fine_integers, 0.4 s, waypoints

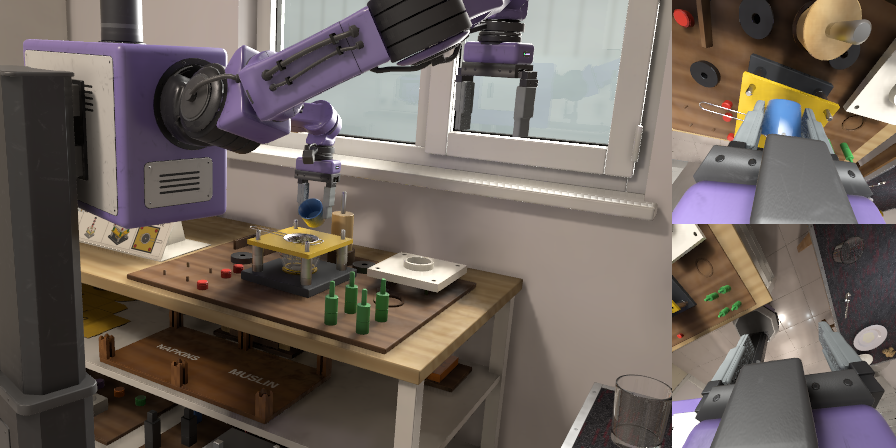R 451 -400 419, 0 0 -100, 0 -100 0, 94. L 590 146 157, -8 -3 -100, 36 -93 0, 54. Base. Camera -449 -992 515, 68 69 -24, 72 -69 4
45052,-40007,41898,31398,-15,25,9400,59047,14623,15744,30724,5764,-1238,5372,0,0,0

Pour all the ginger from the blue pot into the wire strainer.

45079,-39894,41923,31411,6,8,9400,54891,22017,16784,31118,1157,-5083,4391,1,0,1
